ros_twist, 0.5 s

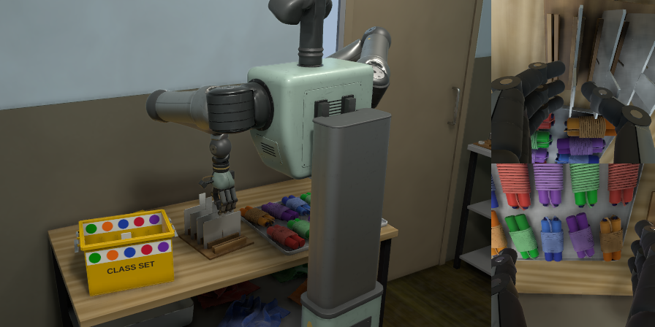R 461 -332 276, 0 0 -100, 0 100 0, 126, tips 0 -75 145, 23 74 147, 0 74 147, -23 74 147. L 497 7 157, 0 -1 -100, 100 6 0, 18, tips 0 19 145, 23 -18 146, 0 -17 146, -23 -18 146. Base. Camera -979 905 963, 78 -53 -35, -56 -83 -1

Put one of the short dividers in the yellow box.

right_twist: {linear: {x: 0.000, y: 0.000, z: 0.000}, angular: {x: 0.00, y: 0.00, z: 0.00}}
right_gripper: {position: 0.126}
right_thumb: {thumb_x: 0.000, thumb_y: 0.000, thumb_z: 0.000}
right_index: {index_x: 0.000, index_y: 0.000, index_z: 0.000}
right_middle: {middle_x: 0.000, middle_y: 0.000, middle_z: 0.000}
right_ring: {ring_x: 0.000, ring_y: 0.000, ring_z: 0.000}
left_twist: {linear: {x: 0.000, y: 0.000, z: 0.000}, angular: {x: 0.00, y: 0.00, z: 0.00}}
left_gripper: {position: 0.000}
left_thumb: {thumb_x: 0.000, thumb_y: -0.033, thumb_z: -0.006}
left_index: {index_x: 0.000, index_y: 0.000, index_z: 0.000}
left_middle: {middle_x: 0.000, middle_y: 0.038, middle_z: -0.018}
left_ring: {ring_x: 0.000, ring_y: 0.000, ring_z: 0.000}
cmd_vel: {linear: {x: 0.000, y: 0.000}, angular: {z: 0.000}}
